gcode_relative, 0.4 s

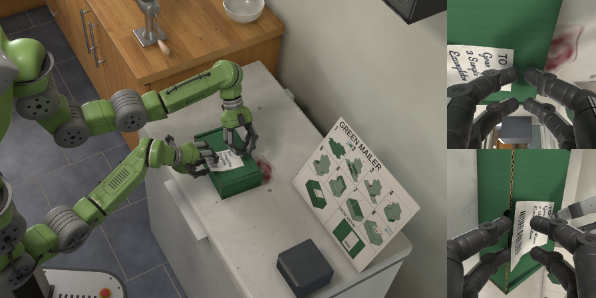R 526 265 95, 60 43 -67, 54 39 74, 18, tips 19 -17 146, 18 17 147, -18 17 147, -18 -17 147. L 631 314 94, 25 -43 -87, 88 47 2, 4, tips 18 10 146, 18 -10 146, -18 -10 147, -18 10 147. Base. Camera 595 -882 1623, -1 62 -79, 100 5 2

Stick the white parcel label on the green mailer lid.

T1 G91 G1 X0.6 Y0.3 Z-0.4 A0.0 B0.0 C0.0 S17.6
T2 G91 G1 X-2.1 Y6.7 Z22.4 A-0.1 B0.9 C2.5 S55.6
T2 M100 (thumb) 0.2 27.9 -1.5
T2 M100 (index) 0.0 -23.2 -0.1
T2 M100 (middle) 0.0 -19.7 -0.4
T2 M100 (ring) 0.0 19.6 -0.3
